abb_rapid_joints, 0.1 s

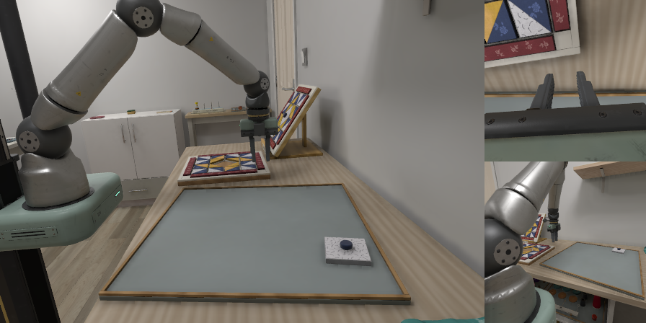R joints 7 42 35 91 -28 55 -49, 582 160 81, 0 0 -100, 100 -7 0, 32. Torso joints 470. Base. Camera 502 -781 337, 2 96 -27, 100 -4 -7
MoveAbsJ [7.1,42.1,34.5,91.4,-27.6,55.1,-49.4], vmax, fine, tool0;
g_MoveTo 31.9;
Set_torso [470.3];
Set_base [0.0,0.0,0.0];

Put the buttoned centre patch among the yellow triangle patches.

MoveAbsJ [12.5,42.0,34.0,91.4,-27.2,54.9,-54.4], vmax, fine, tool0;
Set_base [-0.1,0.1,0.0];
